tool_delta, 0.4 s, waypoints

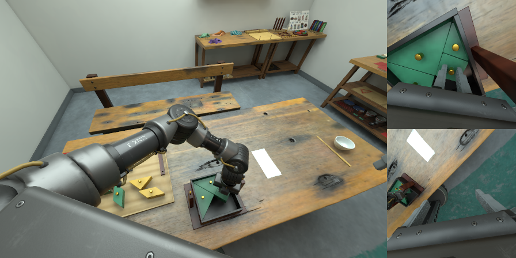R 548 339 162, 0 100 0, 96 0 -28, 110. L 147 718 239, 0 100 0, 92 0 -39, 22. Base. Head 16 48. Camera 1548, 0 74 67, 100 0 0

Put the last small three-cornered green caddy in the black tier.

R500500500 L500500497500500499505 B500500499
